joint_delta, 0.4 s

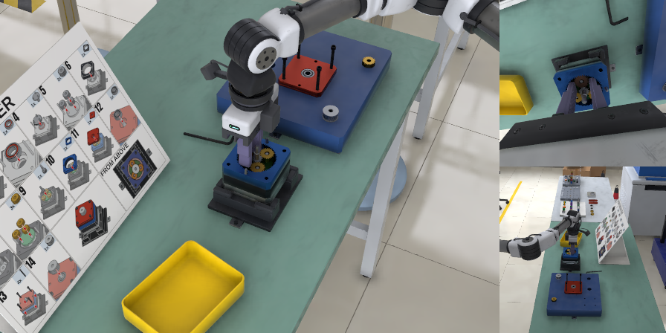R joints 20 99 -88 93 100 -91 -116, 721 251 96, 0 1 -100, 16 -99 -1, 25. Torso joints 614. Camera 203 979 1024, 39 -55 -73, -81 -59 1

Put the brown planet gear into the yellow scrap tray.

R499498499498498501498475
